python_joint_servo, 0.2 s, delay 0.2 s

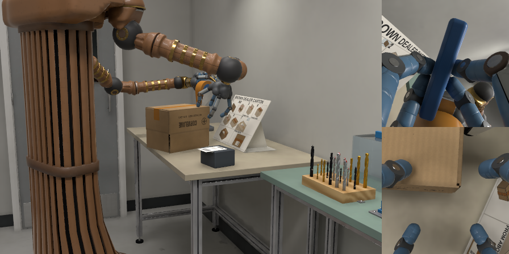R joints 61 71 -90 102 97 -74 85, 665 -200 210, -1 54 -84, 68 -61 -40, 120, tips 0 -70 179, 69 0 179, -1 70 179, -69 0 179. L joints 26 53 -62 66 134 -50 127, 871 -77 348, 21 -98 4, 51 15 85, 23, tips 0 21 176, 27 -3 178, 17 -22 176, -11 1 172. Torso joints 463. Base. Camera -989 -1643 467, 71 68 -16, 69 -72 0
right.servo_j([1.058, 1.241, -1.566, 1.780, 1.692, -1.286, 1.478])
right.gripper.move(0.120)
right.move_thumb(0.000, -0.070, 0.179)
right.move_index(0.069, 0.000, 0.179)
right.move_middle(-0.001, 0.070, 0.179)
right.move_ring(-0.069, 0.000, 0.179)
left.servo_j([0.448, 0.928, -1.077, 1.147, 2.333, -0.872, 2.214])
left.gripper.move(0.023)
left.move_thumb(0.000, 0.021, 0.176)
left.move_index(0.027, -0.003, 0.178)
left.move_middle(0.017, -0.022, 0.176)
left.move_ring(-0.011, 0.001, 0.172)
torso.move(0.463)
base.move(0.000, 0.000, 0.000)

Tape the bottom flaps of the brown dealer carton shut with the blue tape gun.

right.servo_j([1.058, 1.249, -1.587, 1.807, 1.639, -1.268, 1.499])
right.gripper.move(0.105)
right.move_thumb(0.000, -0.061, 0.179)
left.servo_j([0.371, 0.951, -1.008, 1.021, 2.324, -0.908, 2.037])
left.gripper.move(0.008)
left.move_thumb(0.000, 0.006, 0.168)
left.move_index(-0.002, 0.000, 0.162)
left.move_middle(0.000, 0.002, 0.162)
left.move_ring(0.001, 0.000, 0.164)
